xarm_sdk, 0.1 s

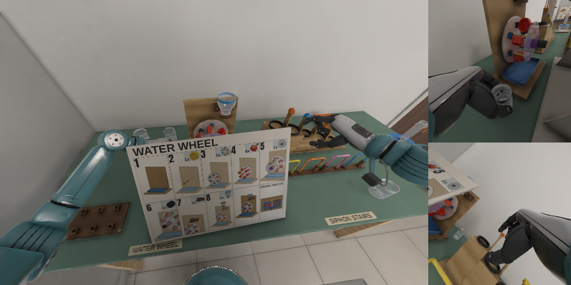R 488 -355 981, 63 31 -71, 63 31 71, 38, tips 15 10 124, 15 83 125, 7 44 74. L 548 115 823, -29 -48 -83, -86 51 0, 36, tips 16 -19 124, 21 -70 125, 4 -71 125. Base. Head -6 46. Camera 177 -8 1293, 69 -7 -72, -10 -99 0
right.set_servo_cartesian([488.1, -355.1, 980.8, 135.0, -0.1, 116.1])
right.set_gripper_position(336)
right.move_thumb(14.8, 10.3, 124.4)
right.move_index(14.8, 82.7, 125.2)
right.move_middle(6.5, 43.8, 74.0)
left.set_servo_cartesian([547.5, 115.2, 823.0, 179.9, -33.8, -120.8])
left.set_gripper_position(320)
left.move_thumb(15.8, -19.3, 124.3)
left.move_index(20.6, -70.3, 125.2)
left.move_middle(4.0, -70.6, 125.1)
base.move(0.0, 0.0, 0.0)
head.move(-6.0, 46.0)

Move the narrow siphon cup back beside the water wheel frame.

right.set_servo_cartesian([488.3, -355.3, 981.0, 135.0, -0.1, 116.1])
right.move_thumb(15.0, 10.1, 124.4)
right.move_index(14.7, 82.5, 124.9)
right.move_middle(6.5, 43.9, 74.2)
left.set_servo_cartesian([545.3, 115.4, 815.6, 179.8, -33.9, -120.8])
left.set_gripper_position(186)
left.move_thumb(15.9, -26.6, 123.2)
left.move_index(20.6, -66.4, 124.3)
left.move_middle(4.6, -67.6, 124.1)
base.move(0.1, 0.0, 0.0)
